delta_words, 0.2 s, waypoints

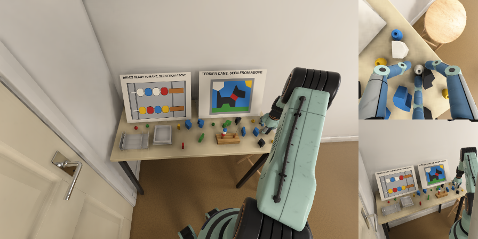R 536 739 574, 17 97 20, 36 13 -92, 35, tips 0 -26 146, 22 13 147, -22 12 146. Base. Camera 1519, 0 75 66, 100 0 0

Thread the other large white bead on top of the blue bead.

R down 5 near 1 close 9t500504500i496497500m504498500 B500500500
